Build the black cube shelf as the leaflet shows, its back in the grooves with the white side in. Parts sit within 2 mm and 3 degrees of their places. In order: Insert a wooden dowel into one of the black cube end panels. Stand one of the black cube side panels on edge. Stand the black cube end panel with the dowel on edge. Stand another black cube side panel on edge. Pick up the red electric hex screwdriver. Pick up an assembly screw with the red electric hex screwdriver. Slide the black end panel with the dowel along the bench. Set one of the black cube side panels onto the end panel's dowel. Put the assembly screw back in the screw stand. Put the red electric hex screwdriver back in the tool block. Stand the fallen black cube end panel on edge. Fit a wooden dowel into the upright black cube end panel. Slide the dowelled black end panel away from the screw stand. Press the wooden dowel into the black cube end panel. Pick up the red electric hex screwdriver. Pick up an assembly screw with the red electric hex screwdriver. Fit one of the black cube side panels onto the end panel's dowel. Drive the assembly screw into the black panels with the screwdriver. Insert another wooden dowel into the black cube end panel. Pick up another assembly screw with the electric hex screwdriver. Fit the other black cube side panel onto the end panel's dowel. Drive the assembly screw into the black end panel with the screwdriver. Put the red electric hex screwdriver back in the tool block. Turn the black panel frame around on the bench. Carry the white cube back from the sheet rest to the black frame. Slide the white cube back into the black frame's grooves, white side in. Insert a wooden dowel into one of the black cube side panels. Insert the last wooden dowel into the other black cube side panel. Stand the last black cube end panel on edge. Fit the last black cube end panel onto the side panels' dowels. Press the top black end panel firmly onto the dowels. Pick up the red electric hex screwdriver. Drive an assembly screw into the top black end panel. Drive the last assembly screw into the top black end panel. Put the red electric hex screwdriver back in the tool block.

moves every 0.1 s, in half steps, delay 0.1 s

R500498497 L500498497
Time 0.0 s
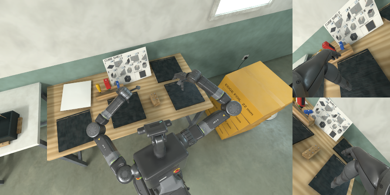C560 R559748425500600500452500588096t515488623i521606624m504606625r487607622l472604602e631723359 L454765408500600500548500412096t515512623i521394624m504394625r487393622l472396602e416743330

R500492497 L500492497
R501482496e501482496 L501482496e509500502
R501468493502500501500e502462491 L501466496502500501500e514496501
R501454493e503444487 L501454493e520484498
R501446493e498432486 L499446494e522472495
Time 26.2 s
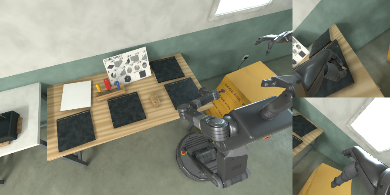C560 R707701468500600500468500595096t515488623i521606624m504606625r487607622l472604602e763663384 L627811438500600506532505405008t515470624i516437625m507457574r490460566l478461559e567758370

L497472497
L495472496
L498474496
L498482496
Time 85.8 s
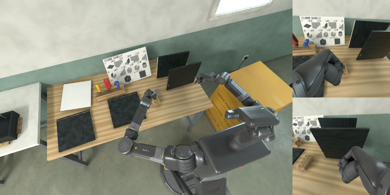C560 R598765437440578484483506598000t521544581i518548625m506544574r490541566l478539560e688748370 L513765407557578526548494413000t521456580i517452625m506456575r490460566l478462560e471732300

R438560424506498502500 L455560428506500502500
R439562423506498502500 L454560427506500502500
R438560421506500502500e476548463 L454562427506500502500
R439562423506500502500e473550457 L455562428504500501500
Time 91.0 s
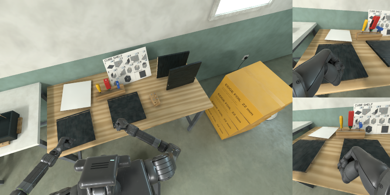C560 R432796355437577490481497598000t521544581i518548625m506544574r490541566l478539560e541774302 L355796327554577534550504413000t521456580i517452625m506456575r490460566l478462560e334724222

B500551500
B500547500
B500543500
B500539501
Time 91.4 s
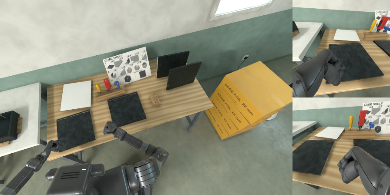C560 R414796349437577490481497598000t521544581i518548625m506544574r490541566l478539560e520774295 L337796321554577534550504413000t521456580i517452625m506456575r490460566l478462560e313724215

B500534500
B500529500
B500524500
B500520500
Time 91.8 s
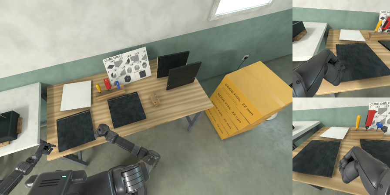C560 R399796344437577490480497598000t521544581i518548625m506544574r490541566l478539560e506774291 L322796316554577534550504413000t521456580i517452625m506456575r490460566l478462560e299724211

B500514500
B500509500
hold
hold
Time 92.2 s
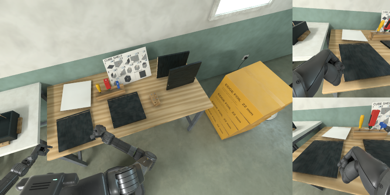C560 R394796342437577490480497598000t521544581i518548625m506544574r490541566l478539560e500774289 L317796314554577534550504413000t521456580i517452625m506456575r490460566l478462560e293724208

hold
R502512501 L502512501
R496526502 L497526500
R495546503 L497544500
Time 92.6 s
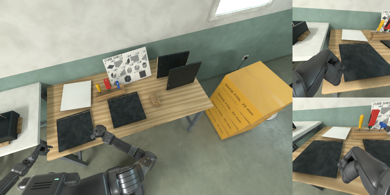C560 R394796342437577490480497598000t521544581i518548625m506544574r490541566l478539560e500774289 L317796314554577534550504413000t521456580i517452625m506456575r490460566l478462560e293724209

R495554503 L499552502
R499550504 L500550500
R500538503500502500500 L500536503
R502520501 L499518502
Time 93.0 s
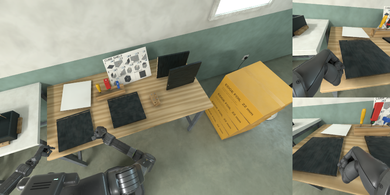C560 R393806343437577490480497598000t521544581i518548625m506544574r490541566l478539560e498775286 L316806314554577534550504413000t521456580i517452625m506456575r490460566l478462560e295729211

L502506501
hold
R502498501
hold
hold
